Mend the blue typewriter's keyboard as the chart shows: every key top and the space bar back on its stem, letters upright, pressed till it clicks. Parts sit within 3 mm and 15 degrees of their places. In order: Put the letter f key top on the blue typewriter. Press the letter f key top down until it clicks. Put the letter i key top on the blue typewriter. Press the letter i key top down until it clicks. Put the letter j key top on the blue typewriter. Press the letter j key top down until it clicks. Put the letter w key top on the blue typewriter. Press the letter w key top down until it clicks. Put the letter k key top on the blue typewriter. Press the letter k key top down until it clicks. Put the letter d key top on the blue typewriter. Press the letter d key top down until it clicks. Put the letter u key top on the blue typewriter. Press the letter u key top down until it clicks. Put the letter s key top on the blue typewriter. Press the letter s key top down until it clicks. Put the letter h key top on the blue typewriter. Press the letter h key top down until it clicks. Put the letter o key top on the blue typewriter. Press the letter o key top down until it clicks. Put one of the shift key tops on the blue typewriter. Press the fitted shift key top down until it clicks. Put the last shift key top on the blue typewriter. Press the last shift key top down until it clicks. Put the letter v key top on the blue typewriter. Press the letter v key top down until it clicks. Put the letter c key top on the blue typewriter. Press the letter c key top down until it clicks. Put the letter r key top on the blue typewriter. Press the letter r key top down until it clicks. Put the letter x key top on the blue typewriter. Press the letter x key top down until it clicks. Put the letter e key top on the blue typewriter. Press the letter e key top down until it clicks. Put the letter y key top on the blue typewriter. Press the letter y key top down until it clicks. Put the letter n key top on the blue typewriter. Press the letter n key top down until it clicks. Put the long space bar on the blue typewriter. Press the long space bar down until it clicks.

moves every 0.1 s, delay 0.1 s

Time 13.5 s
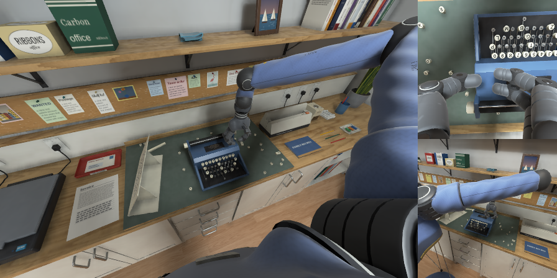C545 R543656402500600499402499481019t500478658i515520660m485520660e637529366 E480545

R545520530501519499500e521519487
R540521527501517499500e519525489
R532525522501515500500e516527491
R523528515501511500500
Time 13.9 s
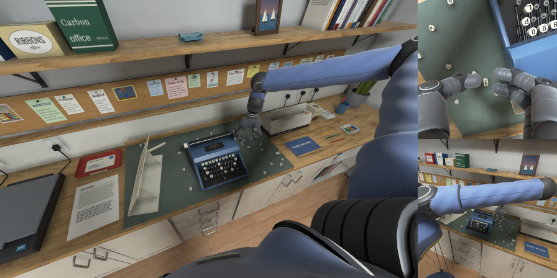C545 R561666415500600499400500507019t500478658i515520660m485520660e645538361 E480545

R515531510501507499500
R508528506501504499500e500523503
R504521503e503522500
R503513500501501500500
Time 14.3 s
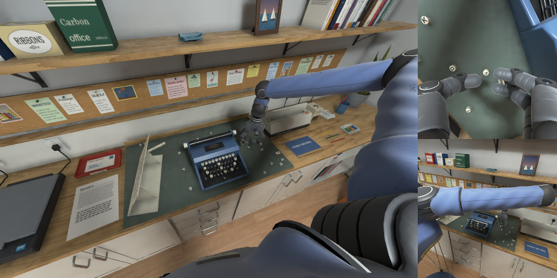C545 R567679419500600499401500516019t500478658i515520660m485520660e645547362 E480545

hold
hold
R498498499
hold
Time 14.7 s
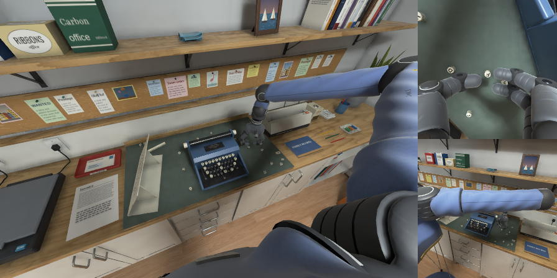C545 R567681419500600500401500517019t500478658i515520660m485520660e645547362 E480545

hold
R499508500500502500500
R498517501500503500500
R498521500
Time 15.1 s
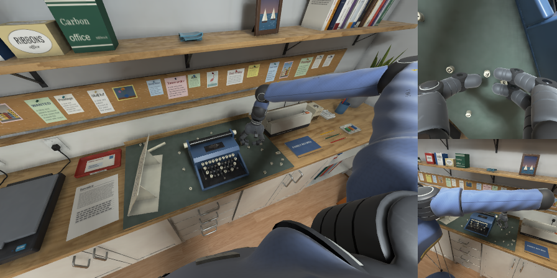C545 R567683420500600499402500518019t500478658i515520660m485520660e644549363 E480545

R499517499501501500500
R500512498
R500506498
R500502499
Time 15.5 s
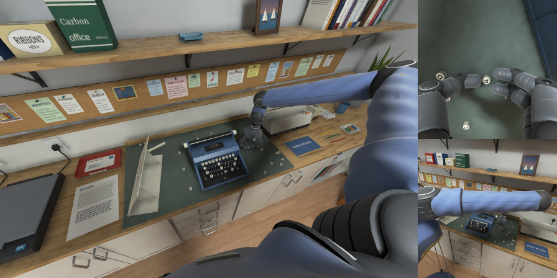C545 R567690420500600500402500520019t500478658i515520660m485520660e643551364 E480545

hold
R499499499
hold
hold
hold
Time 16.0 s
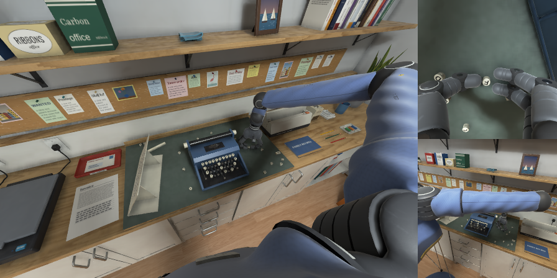C545 R567691420500600500402500520019t500478658i515520660m485520660e643552364 E480545

Rt500505500i500495500m500495500
hold
Rt500505500i500495500m500495500
Rt500499500i500499500m500499500
Rt500501499i500498499m500498499
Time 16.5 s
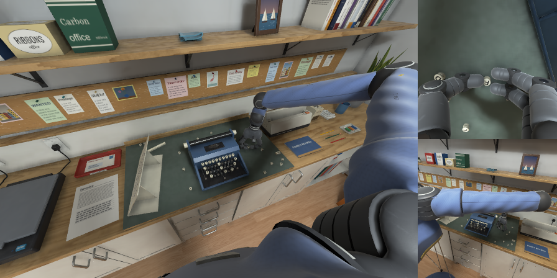C545 R567691420500600500402500520010t500483658i515515660m485515660e643552364 E480545

Rt500501500i500498500m500498500
Rt500501500i500499500m500499500
Rt500502499i500498499m500498499
R500496499i500498499
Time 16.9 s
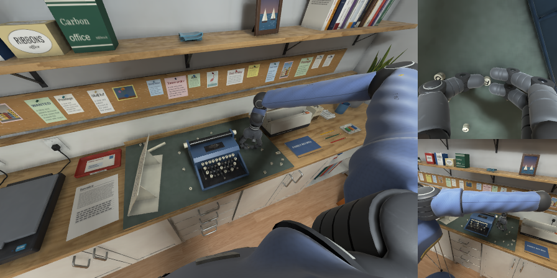C545 R567691420500600500402500520008t500483658i515514660m485514660e643552364 E480545

R500493499t500502499m500497499
R499488498e501495499
R499483498i500499500e502494498
R499480499t500502499i500499500e502492498
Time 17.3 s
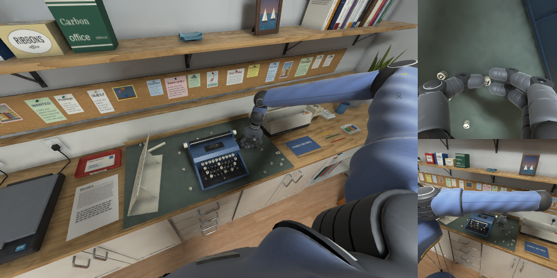C545 R567687420500600500402500520007t500484658i515512659m485514660e644550363 E480545

R500482499m500496498
R499487499t500503499i500499500
R499493499
hold
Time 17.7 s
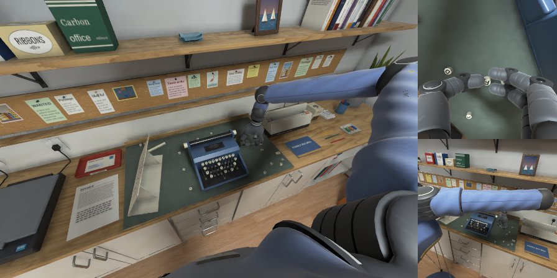C545 R567682420500600500402500520007t500484658i515511659m485514660e645548362 E480545

hold
R496486495t500502499
R492472491
R488461488m500497499
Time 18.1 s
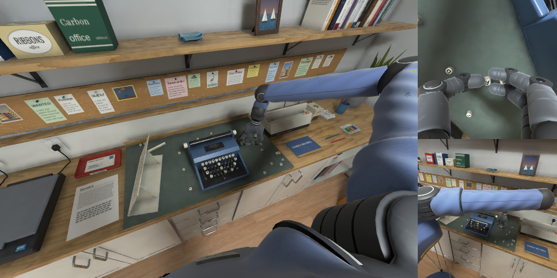C545 R566679419500600500402500520006t500484658i515511659m485514660e645547362 E480545

R485460485
R478467479499499500500e496488502
R471478472499496500500i500501501e493489505
R463485465499487500500t500501500e487491510
